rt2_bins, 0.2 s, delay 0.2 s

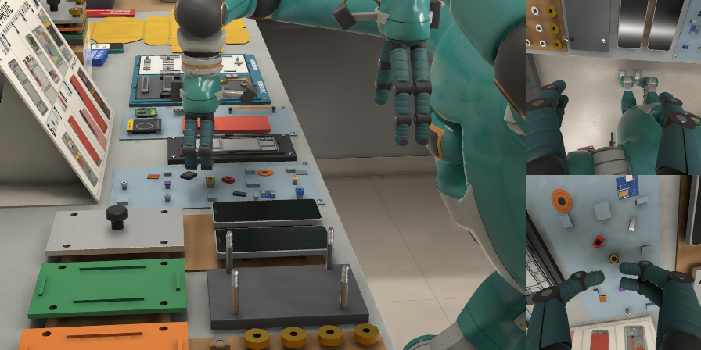R 514 -50 29, 0 -1 -100, 19 98 -1, 18, tips 0 -20 130, 12 15 131, -12 15 131. L 293 229 200, 0 0 -100, 0 -100 0, 126, tips 0 75 145, 12 -74 147, -12 -74 147. Base. Camera 561 1205 526, -10 -92 -38, -99 11 1

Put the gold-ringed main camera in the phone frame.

0 128 128 127 128 128 128 226 128 129 129 128 130 129 128 130 129 128 128 128 128 128 128 0 128 128 128 128 128 128 128 128 128 128 128 128
